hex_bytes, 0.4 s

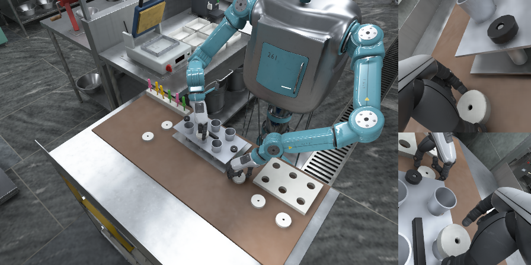R -4 822 772, 1 100 1, 7 1 -100, 38, tips 15 11 125, 15 82 125, 7 44 64. L 137 920 618, 0 100 -1, 100 0 8, 35, tips 15 -12 125, 15 -81 126, 6 -43 74. Base. Camera 1798, -2 73 68, 100 2 0

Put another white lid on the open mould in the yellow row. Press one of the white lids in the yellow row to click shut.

80090E7536C17F67F48348007E98008008208008007FC85C8057FD704800800800D247FE7DB800800839800800800800800800800
